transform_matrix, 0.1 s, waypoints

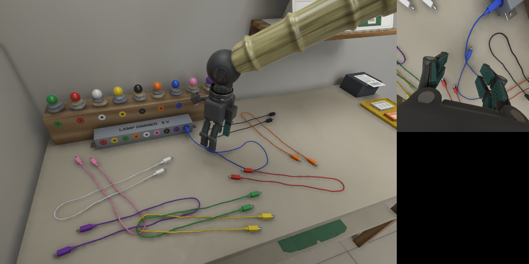R 657 -484 888, 0 0 -100, 11 -99 0, 72. Base. Camera 371 -56 1351, 48 -58 -66, -75 -66 4
matrix: 0.994 0.108 0.004 0.657 0.108 -0.994 -0.003 -0.484 0.003 0.003 -1.000 0.888; gripper: 0.072
base: 0.000 0.000 0.000

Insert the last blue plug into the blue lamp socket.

matrix: 0.989 0.150 -0.006 0.651 0.150 -0.989 -0.004 -0.484 -0.007 0.003 -1.000 0.887
